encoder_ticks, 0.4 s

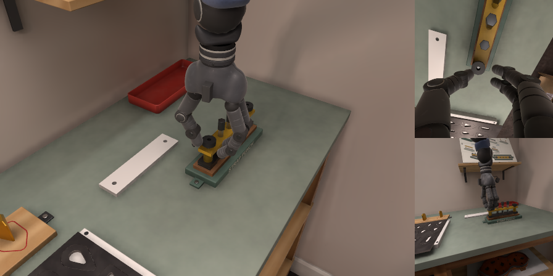R joints 137 32 -126 111 -69 34 -49, 705 -178 966, 0 0 -100, -85 -52 1, 36, tips 0 -33 178, 15 26 178, -15 26 178. Torso joints 465. Base. Camera 297 172 1403, 60 -50 -62, -61 -79 4
3608,2407,618,3306,1259,2430,1490,36,0,-33,178,15,26,178,-15,26,178,465,0,0,2048

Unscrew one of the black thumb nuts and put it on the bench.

3628,2440,609,3348,1259,2427,1494,32,0,-28,176,15,27,178,-15,26,178,465,0,0,2048
